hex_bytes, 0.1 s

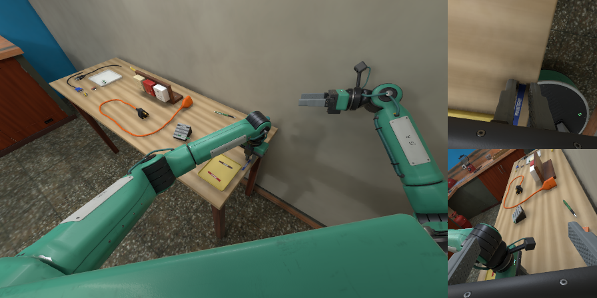R 278 345 500, -89 25 37, 44 36 82, 110. L 116 607 430, -1 100 -1, 81 0 -59, 16. Camera 620, 0 78 63, 100 0 0

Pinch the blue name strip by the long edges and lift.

80080080080080080000079A8007FD800800800DA6
